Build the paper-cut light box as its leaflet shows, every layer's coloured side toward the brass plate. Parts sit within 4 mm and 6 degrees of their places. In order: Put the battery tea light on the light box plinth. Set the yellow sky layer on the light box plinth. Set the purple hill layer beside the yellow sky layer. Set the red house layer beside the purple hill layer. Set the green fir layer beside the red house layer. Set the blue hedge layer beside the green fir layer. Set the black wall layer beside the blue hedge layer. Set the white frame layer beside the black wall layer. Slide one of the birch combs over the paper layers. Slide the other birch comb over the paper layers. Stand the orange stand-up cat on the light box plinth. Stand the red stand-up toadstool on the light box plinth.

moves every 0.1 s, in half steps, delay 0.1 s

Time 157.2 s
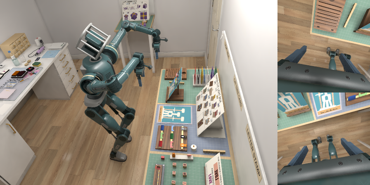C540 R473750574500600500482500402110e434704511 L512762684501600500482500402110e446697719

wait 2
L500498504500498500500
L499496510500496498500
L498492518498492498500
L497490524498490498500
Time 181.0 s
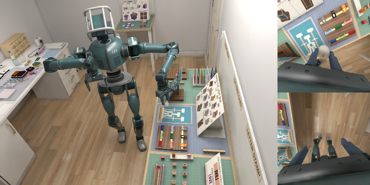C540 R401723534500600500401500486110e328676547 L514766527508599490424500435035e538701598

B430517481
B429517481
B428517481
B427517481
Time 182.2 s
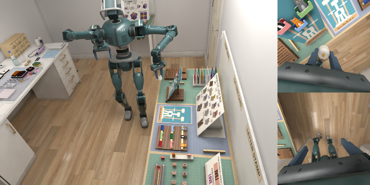C540 R399723631500600500400500503110e330676656 L510766605506599489414500449035e545701670

B435515483
B438515483
B441514484
B444513485
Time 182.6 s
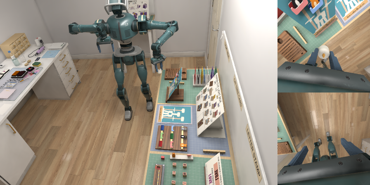C540 R402723660500600500400500508110e334676689 L511766628506599489411500454035e550701692

B448512486
B451511487
B455510488
B459509489
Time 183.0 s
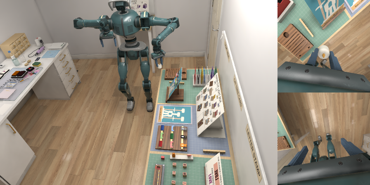C540 R405723683500600500401500512110e339676715 L513766646505599489410500457035e554701709

B464509490
B468508492
B472506493
B477505494
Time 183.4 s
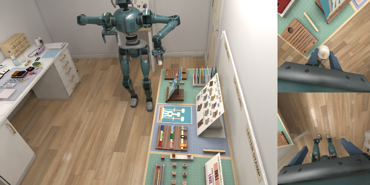C540 R408723699500600500401500515110e343676734 L515766659505599488408500460035e558701722

L498500500 B482504495
B487503497
B492502498
hold
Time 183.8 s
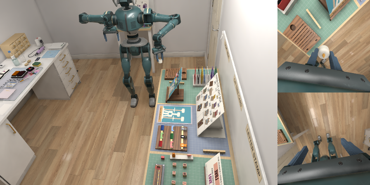C540 R409723706500600500401500516110e345676743 L515766665505599488408500461035e560701728

B500502500
B500505500
B500509500
B500513500
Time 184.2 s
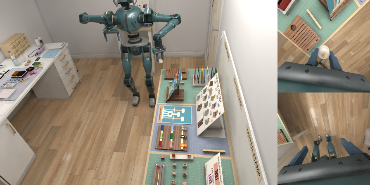C540 R410723706500600500401500516110e346676744 L516766665505599488408500461035e561701728

B500517500
B499520500
B499523500
B500526500
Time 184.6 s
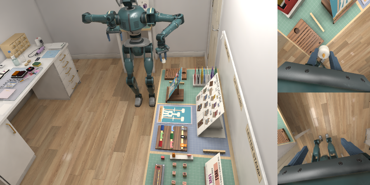C540 R418723705500600500401500516110e353676743 L524766663505599488408500461035e568701727

B500529500
B500531500
B500534499
B500535499
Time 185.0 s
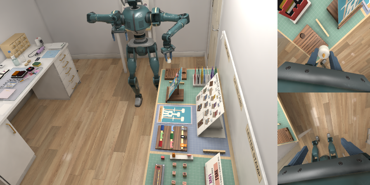C540 R431723703500600500401500516110e365676741 L537766661505599488408500461035e580701725

B500537500
B500538500
B500539500
B499539500
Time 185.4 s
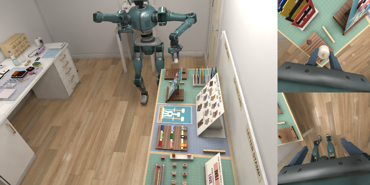C540 R446723700500600500401500517110e380676738 L552766659505599488408500461035e595701722

B499538500
B500538500
B500538500
B500537500
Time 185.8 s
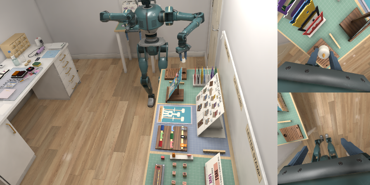C540 R463723697500600500401500517110e397676736 L569766656505599488408500461035e612701720

B500535500
B500533500
B500531500
B500529500
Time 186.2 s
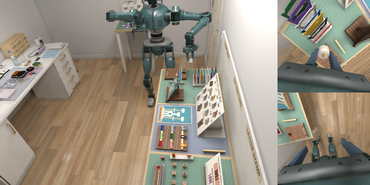C540 R478723695500600500401500517110e412676733 L584766653505599488408500461035e627701717

B500526500
B500523500
B500519500
B500516500
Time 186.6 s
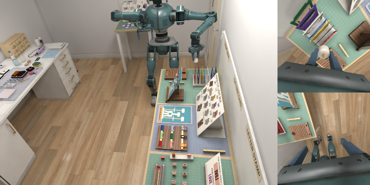C540 R488723693500600500401500517110e423676731 L594766651505599488408500461035e638701715

B500512500
B500509500
B500505500
hold
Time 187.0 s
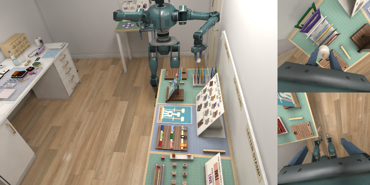C540 R493723692500600500401500517110e429676730 L599766651505599488408500461035e644701714

hold
L482520514498492500500
L467542527496484498500
L456560538494478497500
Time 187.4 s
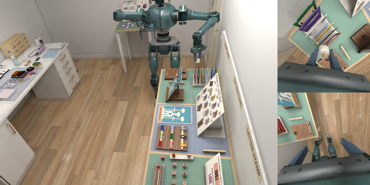C540 R493723692500600500401500517110e429676730 L597769653506599488409500458035e644702714

L449566543494476497500
L447570547494474497500
L447570545494474495500
L447570545496474496500e462520464
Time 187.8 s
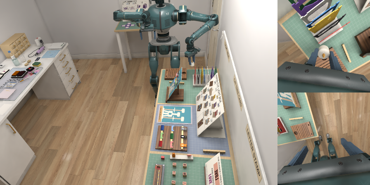C540 R493723692500600500401500517110e429676730 L586783662511598485419500442035e641706710

L447568545496474498500
L449566545494474497500
L453566541494476495500
L467560529496484498500
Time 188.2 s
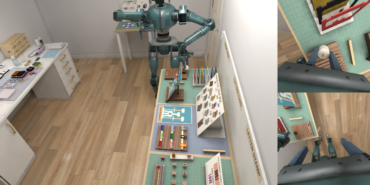C540 R493723692500600500401500517110e429676730 L575798671517597484431500428035e632712702

L482548514498492500500
L493528507500496500500
hold
hold
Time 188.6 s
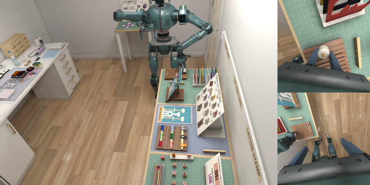C540 R493723692500600500401500517110e429676730 L571807674519597484436500424035e625718699

hold
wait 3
L496508498
L492516495500498502500
L492518497
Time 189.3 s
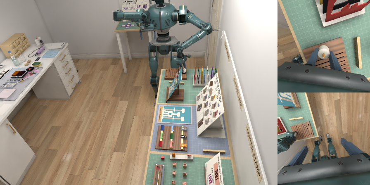C540 R493723692500600500401500517110e429676730 L571808674519597484436500424035e625719699

L496516500e490502495
L498510502e496500498
L498504502504500504500e500498500
L500506502511500511500e517502510
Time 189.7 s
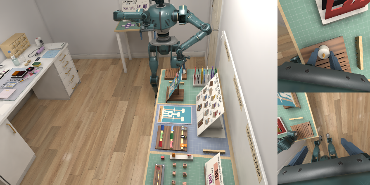C540 R493723692500600500401500517110e429676730 L570811674518597485436499423035e623720698

L502510498516500520500
L504514496520500524500
L504514496518500522500
L502512496511500513500
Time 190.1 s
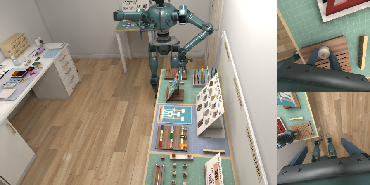C540 R493723692500600500401500517110e429676730 L571813673503600497436500423036e628721701

L500512498
hold
hold
hold
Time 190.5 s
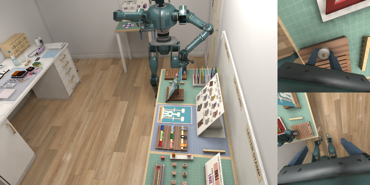C540 R493723692500600500401500517110e429676730 L571815673500600500436499423036e629722702

L500500500500500500510
hold
hold
hold
L502484500500500500496
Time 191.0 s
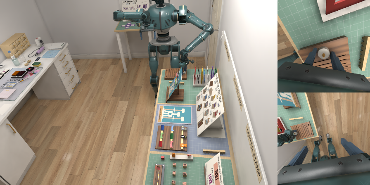C540 R493723692500600500401500517110e429676730 L571815673500600500436499423046e629722702

L502454500
L507430493500508500496e517462506
L522426480500522500496e523456511
L533432471500534500500
